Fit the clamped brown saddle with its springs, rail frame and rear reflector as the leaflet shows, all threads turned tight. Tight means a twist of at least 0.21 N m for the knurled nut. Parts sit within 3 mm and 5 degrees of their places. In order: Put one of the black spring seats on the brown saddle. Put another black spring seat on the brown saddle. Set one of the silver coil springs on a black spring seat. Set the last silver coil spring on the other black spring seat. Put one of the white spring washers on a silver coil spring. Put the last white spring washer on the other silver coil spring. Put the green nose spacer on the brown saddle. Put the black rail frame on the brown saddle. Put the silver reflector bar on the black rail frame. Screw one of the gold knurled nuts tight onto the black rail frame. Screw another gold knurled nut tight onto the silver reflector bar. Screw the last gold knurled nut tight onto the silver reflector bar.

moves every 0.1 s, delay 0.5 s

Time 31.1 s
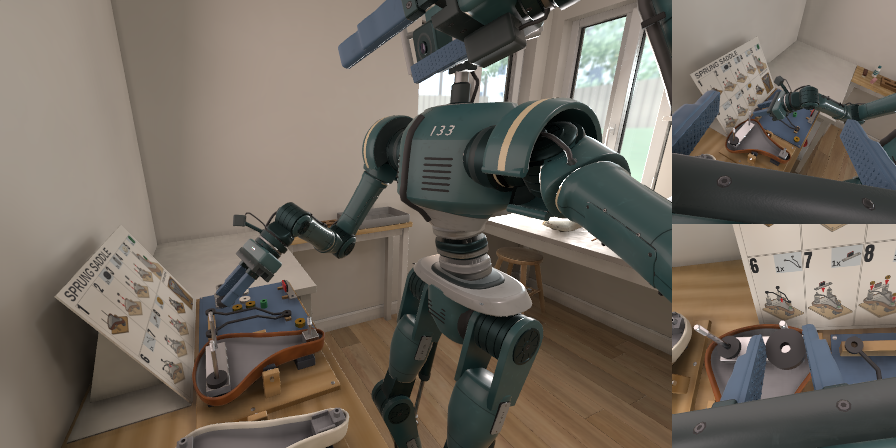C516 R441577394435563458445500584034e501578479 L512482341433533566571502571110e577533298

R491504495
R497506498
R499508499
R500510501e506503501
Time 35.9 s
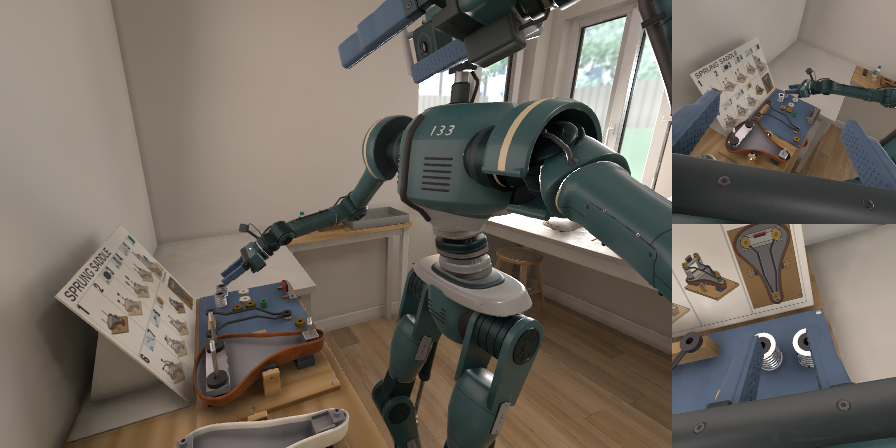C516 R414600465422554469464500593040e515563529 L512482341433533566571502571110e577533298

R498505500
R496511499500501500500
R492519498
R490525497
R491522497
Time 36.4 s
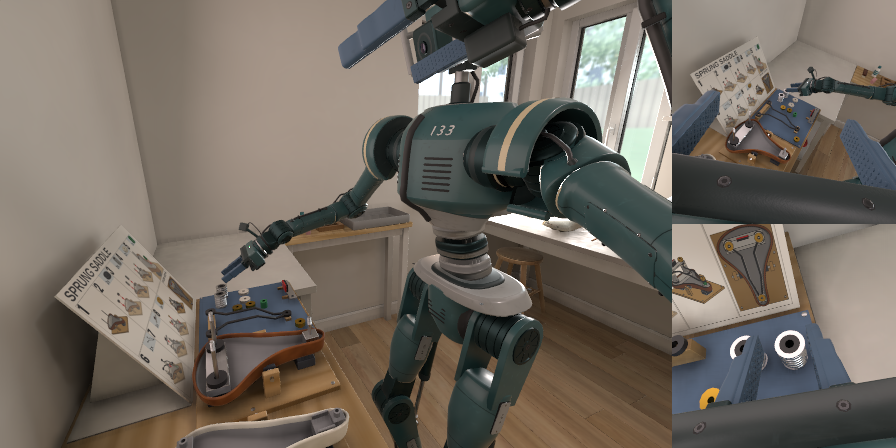C516 R413601468421554470464500593040e515561531 L512482341433533566571502571110e577533298

R494515498e499509489
hold
R500502500
R500500500
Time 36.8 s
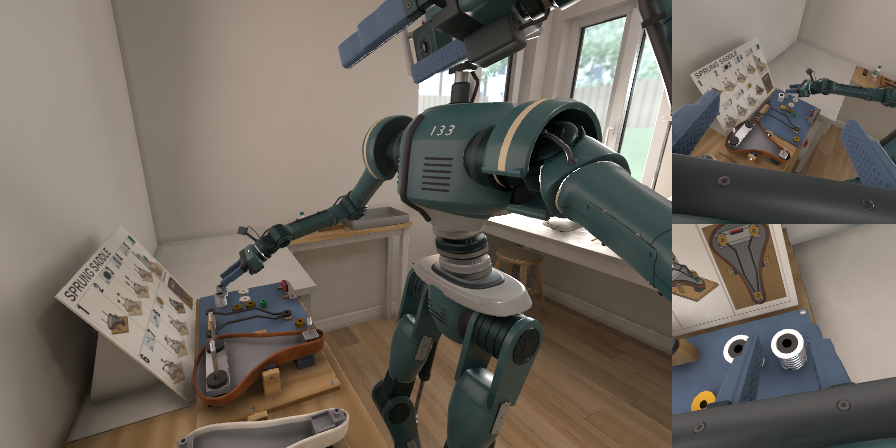C516 R411605468421554470465500594040e514563528 L512482341433533566571502571110e577533298

R500500500501500500480
R500500500
hold
hold
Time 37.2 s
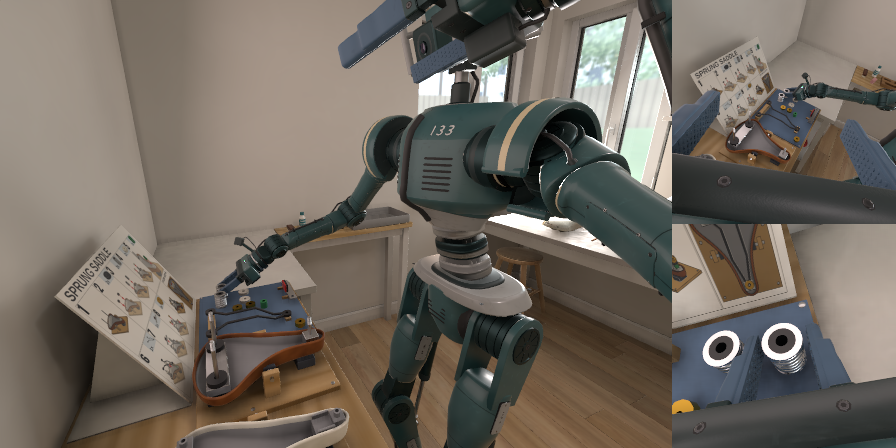C516 R408612467421554470465500594040e513567524 L512482341433533566571502571110e577533298

hold
hold
R502496501
R505489501
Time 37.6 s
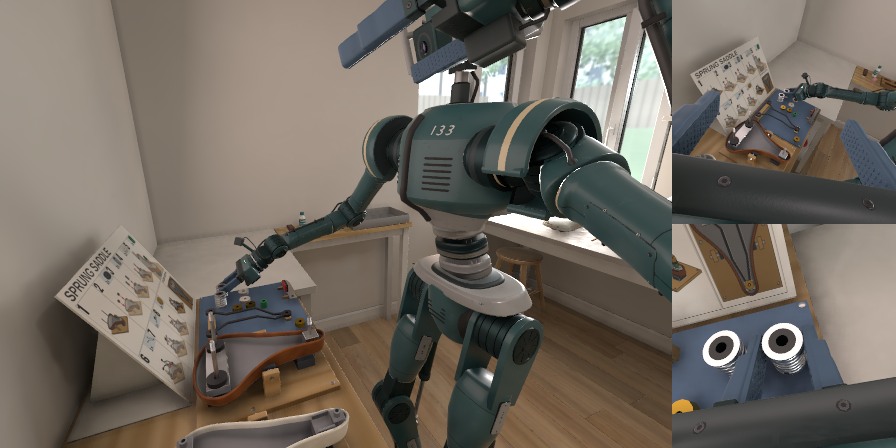C516 R408612467421554471465500594031e513567524 L512482341433533566571502571110e577533298

R510477500
R514468496499499501500
R519464484500497501500
R523464471500496500500e503497504
R524468460500496500500e499506494
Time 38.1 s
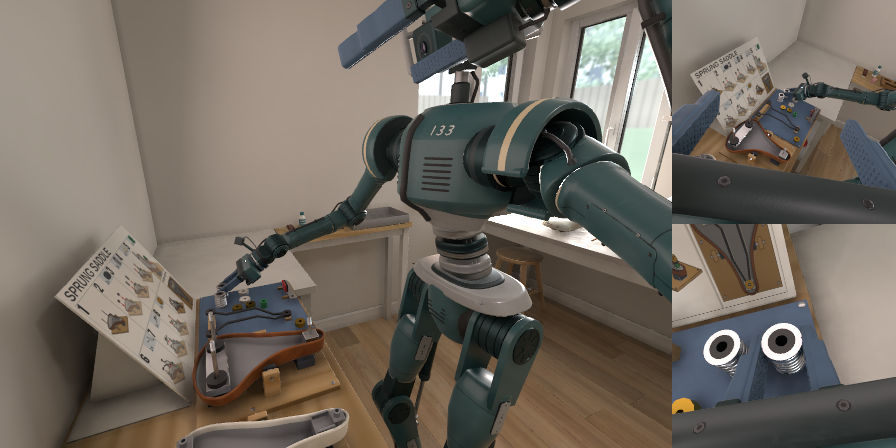C516 R409611467421554471465499594030e513567524 L512482341433533566571502571110e577533298

R523474454500496500500e496511486
R521478450500495500500e492514480
R520481448500495500500e490516475
R520484447500495500500e489518470
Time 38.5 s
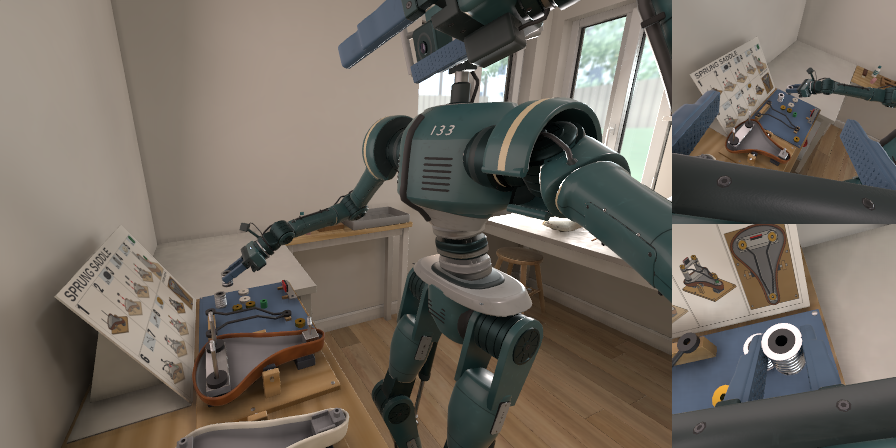C516 R414600465421553469463500593030e515563530 L512482341433533566571502571110e577533298

R520485447500495500500e489518466
R519486447499494499500e489517463
R519487447499494499500e489516461
R519488447500495500500
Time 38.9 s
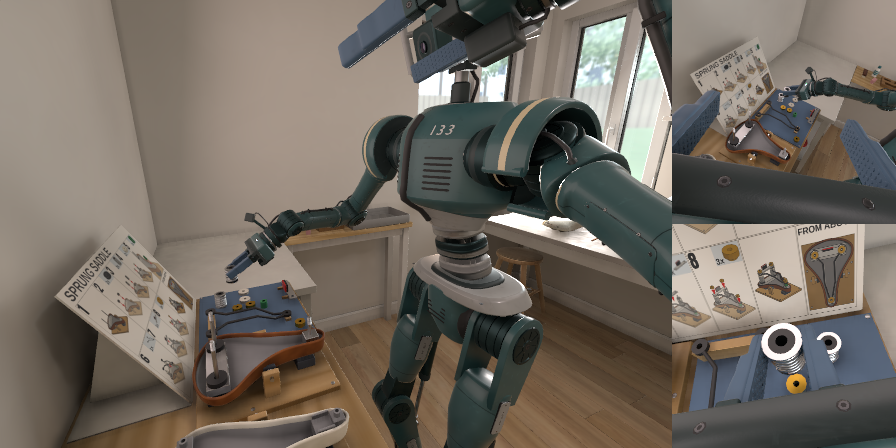C516 R426587445424554464457499590030e514566525 L512482341433533566571502571110e577533298

R520489446500495500500
R520490445500495500500e492509454
R520491446500495500500e495508453
R520493446500496500500
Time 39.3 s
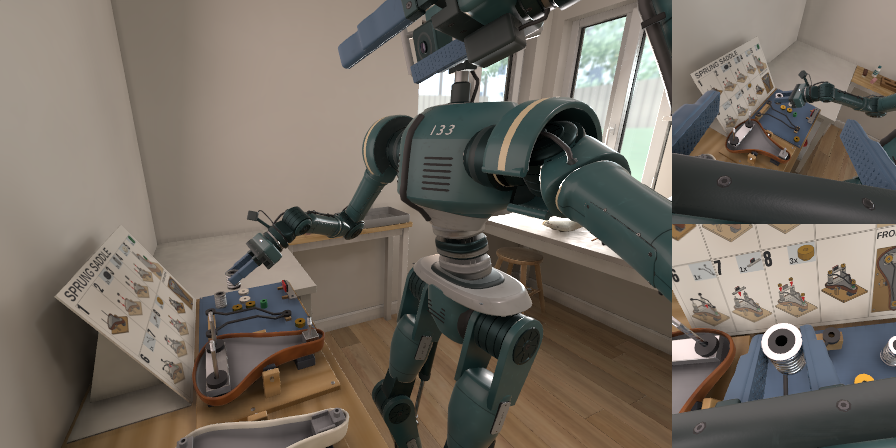C516 R435581423427554458451500587030e510574511 L512482341433533566571502571110e577533298

R520494448500496500500
R518496453500496500500
R515497461499496500500e501499468
R511499472
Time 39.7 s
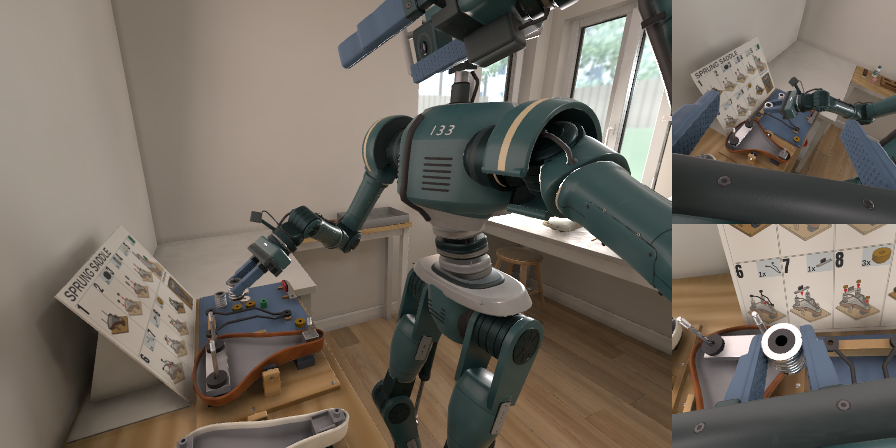C516 R443576401430554454445500583030e506579493 L512482341433533566571502571110e577533298

R507499482
R503500492500499500500
hold
hold
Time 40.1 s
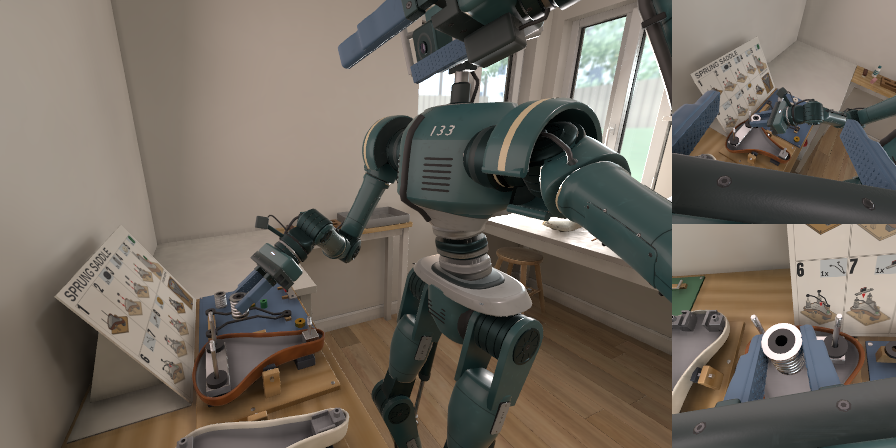C516 R452574381432554450440499580030e505580474 L512482341433533566571502571110e577533297

hold
R495500497
R488500492499501499500
R479499486498501498500
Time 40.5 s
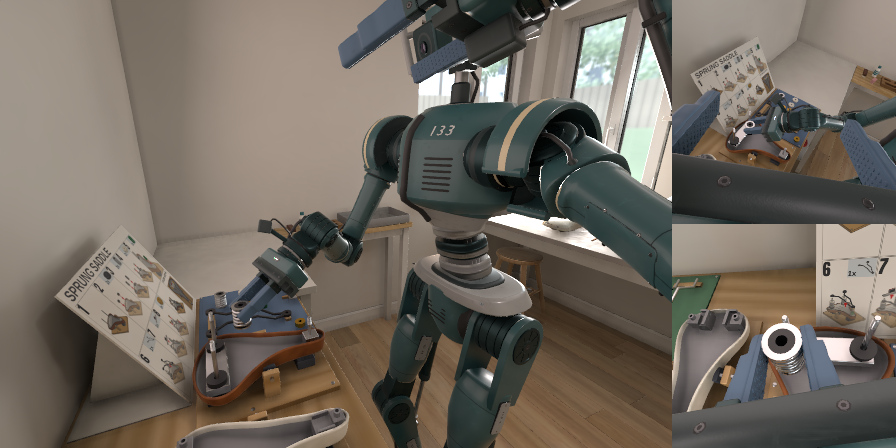C516 R454574374433553448439500579030e506580467 L512482341433533566571502571110e577533298

R474499482497500498500
R477501485497500499500
R485503490498500500500
R494505496
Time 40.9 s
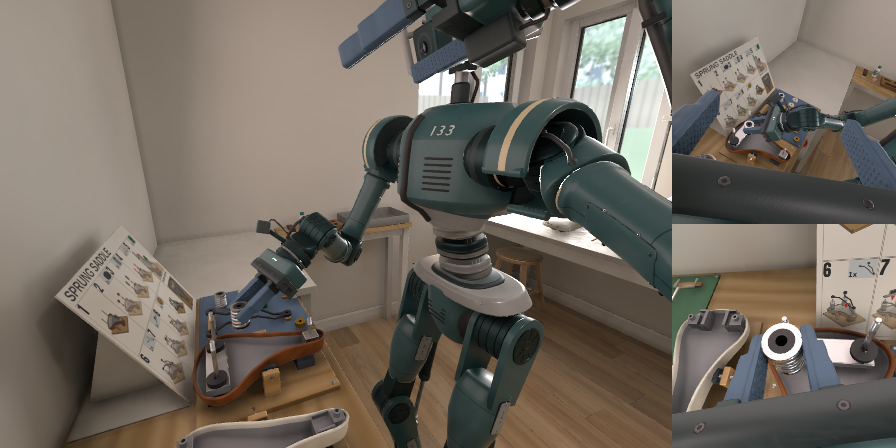C516 R453574373433554448439500579030e505579467 L512482341433533566571502571110e577533298

R498507499
R500510501e506503502
R499512501e506504502
R500513501
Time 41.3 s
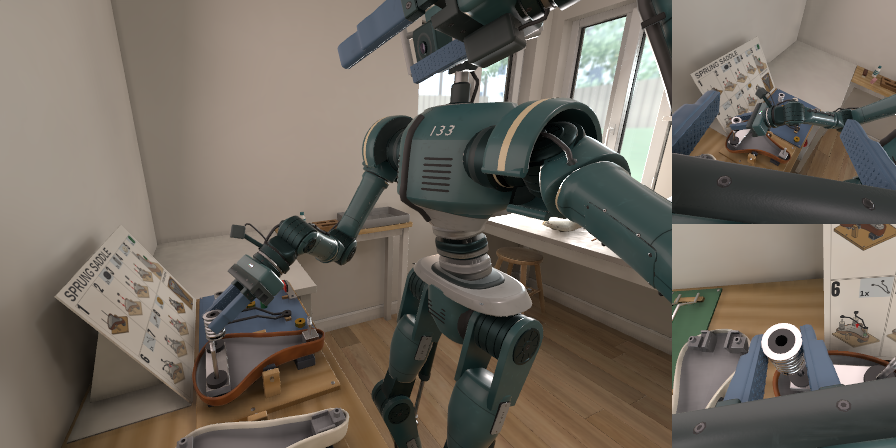C516 R444574367434553447439504579030e501576462 L512482341433533566571502571110e577533298

R500513501
R500508502500500500500
hold
R499501502
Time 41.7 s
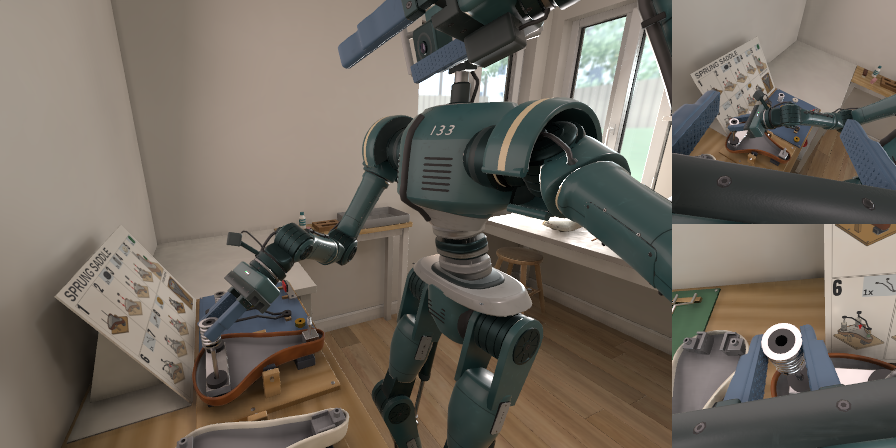C516 R443578366434553447439504579030e501576462 L512482341433533566571502571110e577533298

hold
R499502502
R500507501
R500514501502500501500
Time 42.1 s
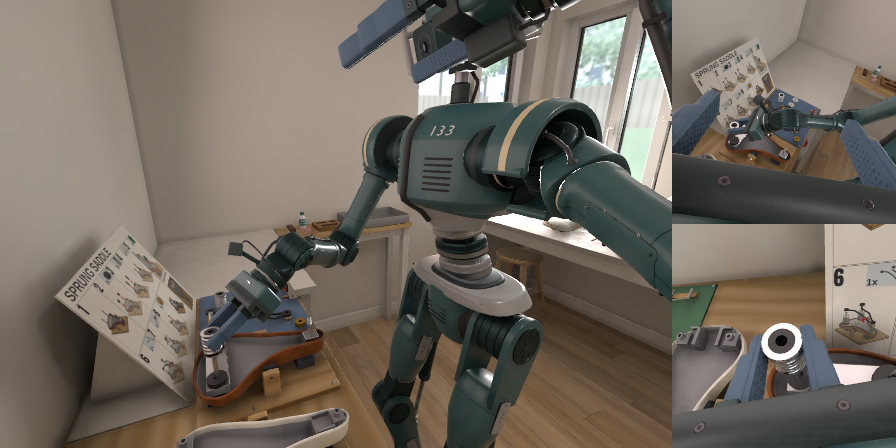C516 R443582366434552446439505579030e503577463 L512482341433533566571502571110e577533298

R500524501503500502500
R500530501504501502500
R500527501503501502500
R500516500502500501512
R500508500
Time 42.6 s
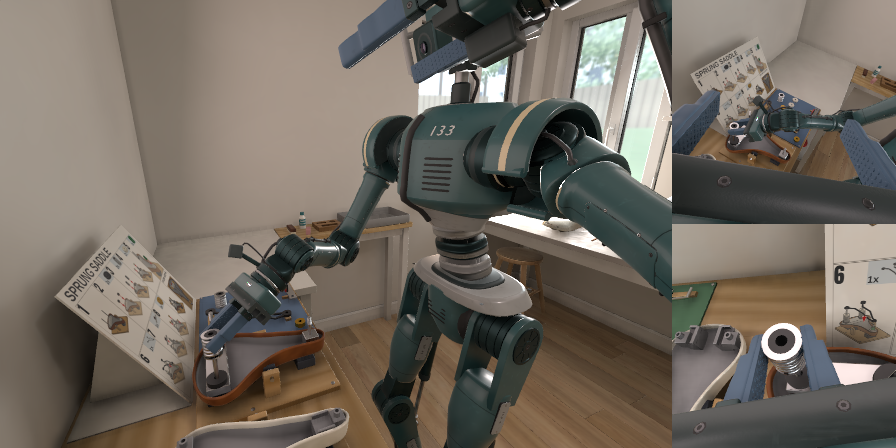C516 R443583366434553446439505579030e503577463 L512482341433533566571502571110e577533298

R500503500500500500500
hold
hold
hold
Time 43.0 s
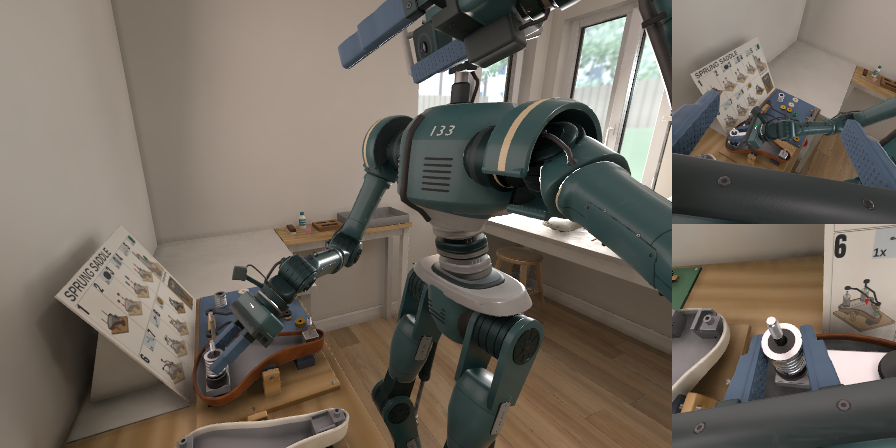C516 R443594365432553449439499579030e505579463 L512482341433533566571502571110e577533298

R504497502
R508493506e506504505
R514489514e509506512
R517486524500501500500
R512487537500503500500
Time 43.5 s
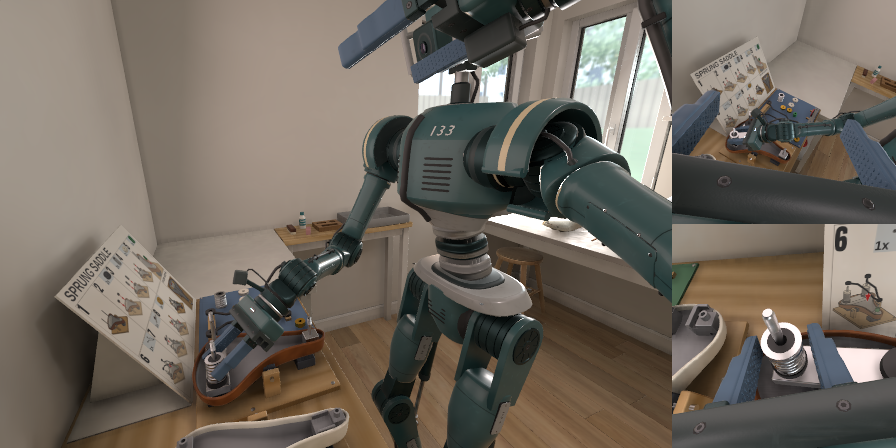C516 R443595366432553449439499579042e505579464 L512482341433533566571502571110e577533298

R504491548500504500500
R495497555500505499500e506502543
R488501556500505499504e506499543
R484504555501505500500e505496543
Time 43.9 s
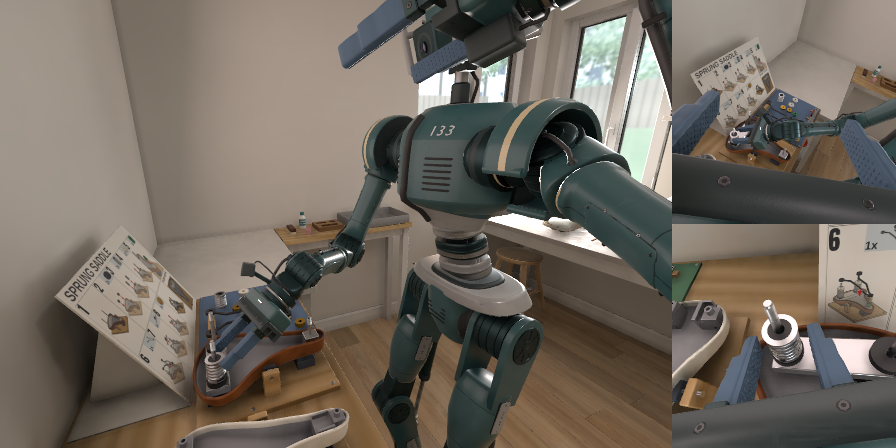C516 R447592370432553449439499579042e507580466 L512482341433533566571502571110e577533298

R482505553501505500500e503493542
R480506553500505500500e503490541
R479507553500505500500e504488540
R479509552500505500500e504486538
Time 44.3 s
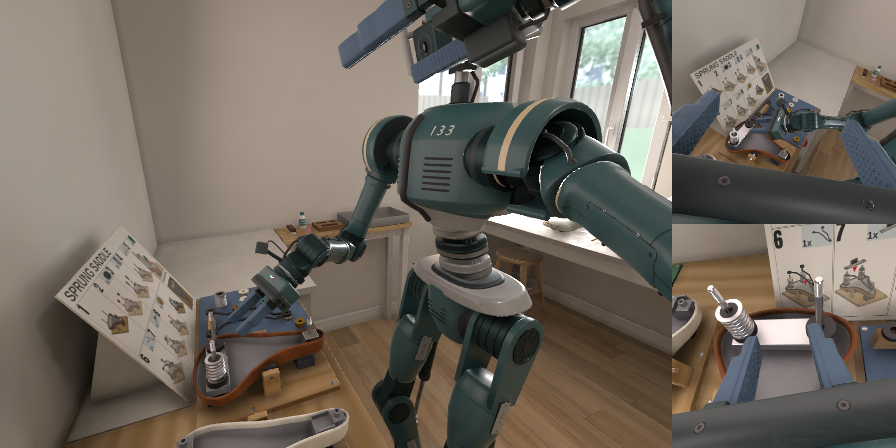C516 R447589390430554453444500583042e510582481 L512482341433532566571502571110e577533298

R478509551500505499500e503485536
R477509551500505499500e503484533
R476509551500505500500e503483530
R477510550500505500500e502483527
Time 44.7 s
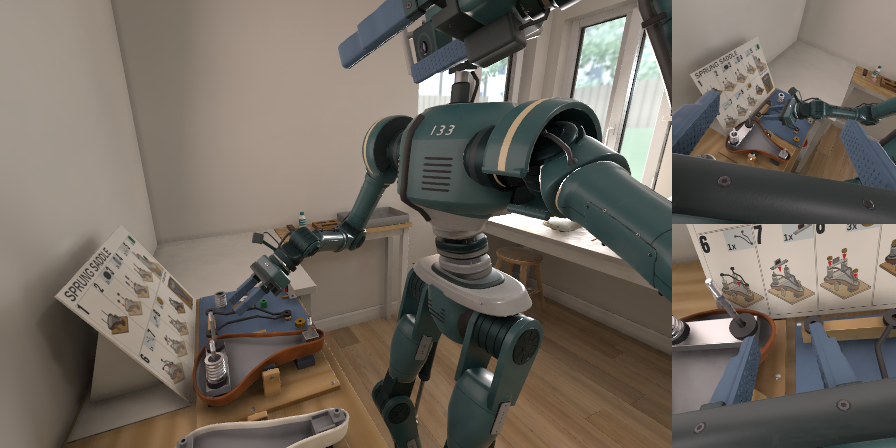C516 R439591412427554458449500586046e511579499 L512482341433532566571502571110e577533298

R478510547500504500500e501483524
R481508539501504500500e500486518
R485507530501503500500e500489512
R488505524500502500500e500492509
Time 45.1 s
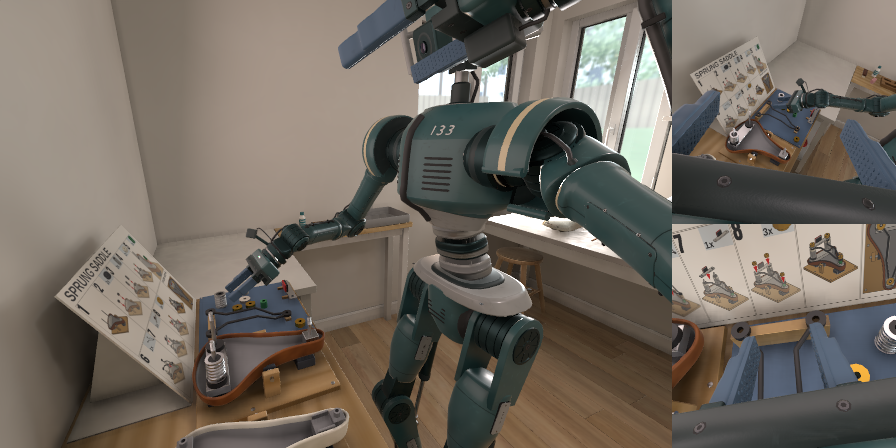C516 R429595432425555463455500590046e512573514 L512482341433532566571502571110e577534298

R490505520500502500500
R494503513
hold
hold
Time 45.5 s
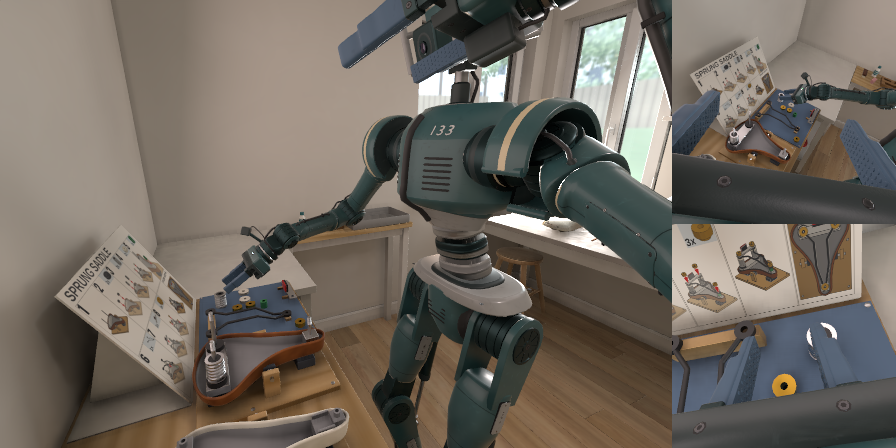C516 R421598449423555467460500592046e512566524 L512482341433533566571502571110e577533298

hold
R498505498
R496511497
R492520496
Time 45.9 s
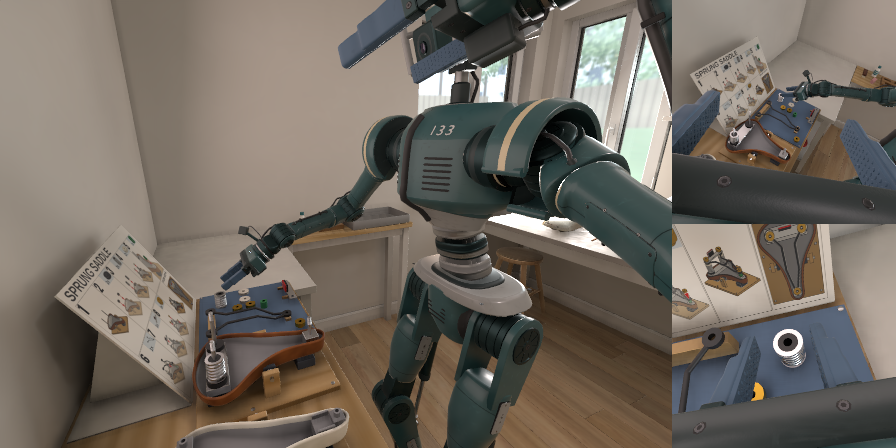C516 R416600457422555469462500593046e512563527 L512482341433533566571502571110e577533298

R490526495500500499500
R491523496
R494515497
R497507499
hold
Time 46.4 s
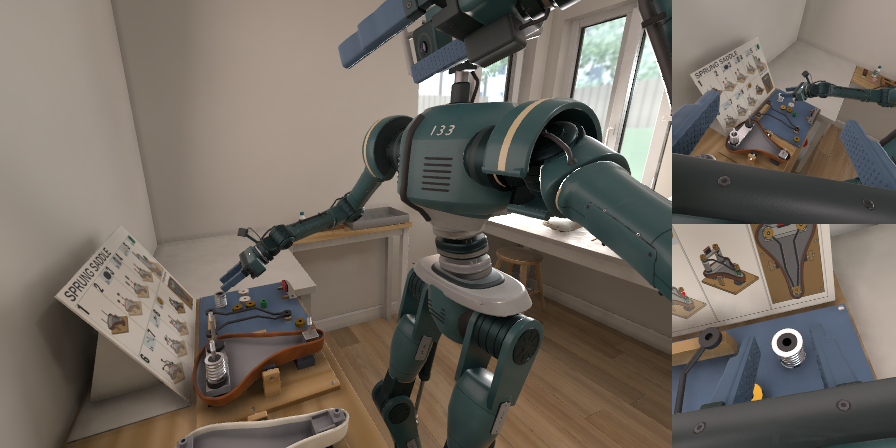C516 R416602456422555469463500593046e512564526 L512482341433533566571502571110e577533298

hold
R500500500500500500474
hold
hold
